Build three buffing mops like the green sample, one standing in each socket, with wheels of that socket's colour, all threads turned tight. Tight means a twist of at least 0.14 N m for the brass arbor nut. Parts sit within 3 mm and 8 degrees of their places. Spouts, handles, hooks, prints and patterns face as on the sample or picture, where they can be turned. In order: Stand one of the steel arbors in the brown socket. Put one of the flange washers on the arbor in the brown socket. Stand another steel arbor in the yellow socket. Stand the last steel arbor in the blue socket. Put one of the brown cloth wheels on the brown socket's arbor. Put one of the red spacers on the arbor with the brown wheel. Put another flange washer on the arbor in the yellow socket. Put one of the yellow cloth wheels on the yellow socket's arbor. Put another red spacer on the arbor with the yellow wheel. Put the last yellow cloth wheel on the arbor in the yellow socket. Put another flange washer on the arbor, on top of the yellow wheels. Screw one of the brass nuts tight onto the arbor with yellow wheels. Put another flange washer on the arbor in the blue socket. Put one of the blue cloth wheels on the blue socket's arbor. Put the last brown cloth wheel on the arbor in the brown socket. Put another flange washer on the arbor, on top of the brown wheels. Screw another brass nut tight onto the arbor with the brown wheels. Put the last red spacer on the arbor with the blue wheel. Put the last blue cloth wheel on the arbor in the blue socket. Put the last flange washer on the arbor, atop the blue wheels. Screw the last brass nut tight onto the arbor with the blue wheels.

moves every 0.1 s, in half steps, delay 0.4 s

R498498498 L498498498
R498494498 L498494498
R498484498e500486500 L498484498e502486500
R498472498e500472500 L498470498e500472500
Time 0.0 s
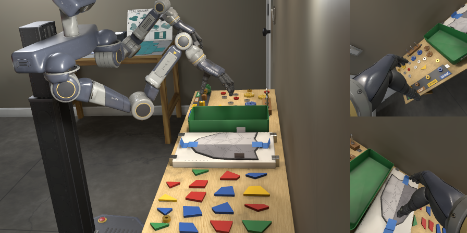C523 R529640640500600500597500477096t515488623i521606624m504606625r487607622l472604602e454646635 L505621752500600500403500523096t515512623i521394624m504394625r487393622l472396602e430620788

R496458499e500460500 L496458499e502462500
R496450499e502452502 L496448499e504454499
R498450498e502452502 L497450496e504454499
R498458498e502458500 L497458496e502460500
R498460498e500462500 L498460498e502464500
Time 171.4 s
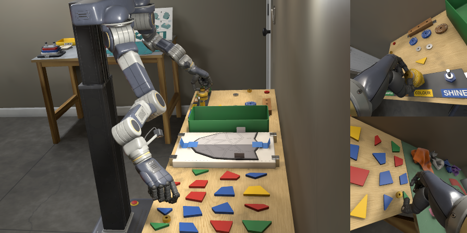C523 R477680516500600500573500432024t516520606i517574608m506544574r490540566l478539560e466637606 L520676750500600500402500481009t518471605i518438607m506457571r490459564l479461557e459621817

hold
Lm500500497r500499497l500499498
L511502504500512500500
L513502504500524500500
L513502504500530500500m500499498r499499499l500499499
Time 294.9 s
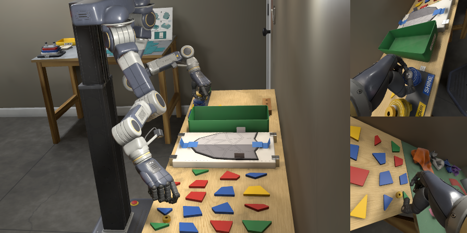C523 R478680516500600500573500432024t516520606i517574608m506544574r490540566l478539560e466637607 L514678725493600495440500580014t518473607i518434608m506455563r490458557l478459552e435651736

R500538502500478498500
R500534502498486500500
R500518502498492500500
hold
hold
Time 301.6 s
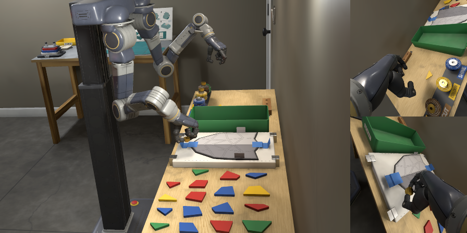C523 R498678616500600500587501549010t518529606i518564608m506545565r490543557l479542552e434656655 L539645757494600493427500568025t516481606i517426607m506457574r490460566l479461560e472648781

R515488605500470500500
R517486605502470500500
R517486605502470500500
R515488607502470500500
R513488605502470498500
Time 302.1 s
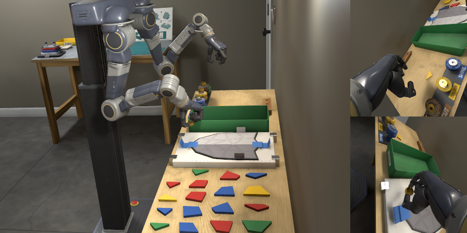C523 R503675646500600499569501573010t518529606i518564608m506545565r490543557l479542552e425654654 L539645757494600493427500568025t516480606i517426607m506457574r490460566l479461560e472648781

R513486605502470498500
R515486605502470500500
R515488607500468500500
R513488605500468500500
R513486605502470500500
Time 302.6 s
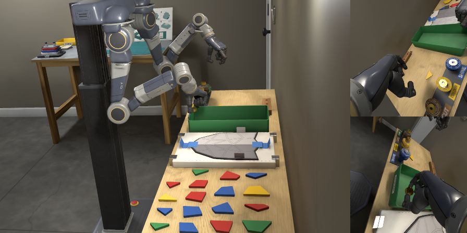C523 R507672676500600500544500590010t518529606i518564608m506545565r490543557l479542552e431655649 L539645757494600493427500568025t516481606i517426607m506457574r490460566l479461560e472648781

R512488603502472500500
R511492594502474500500
R510498579502476500500
R508512554502484500500
R505524530502492500500
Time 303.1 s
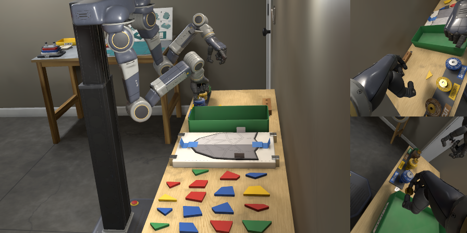C523 R511669706500600499516501599010t518529606i518564608m506545565r490543557l479542552e452655650 L539645757494600493427500568025t516480606i517426607m506457574r490460566l479461560e472648781

R500518510
R498504500
hold
hold
R498500498502500498500
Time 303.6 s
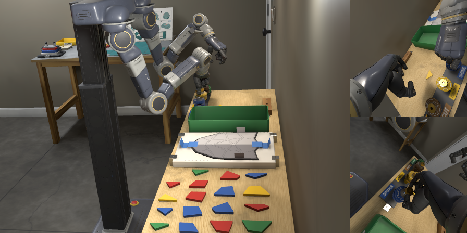C523 R514671725499600499497501600010t518529606i518564608m506545565r490543557l479542552e465652656 L539645757494600493427500568025t516480606i517426607m506457574r490460566l479461560e472648781

hold
L497498496
hold
hold
hold
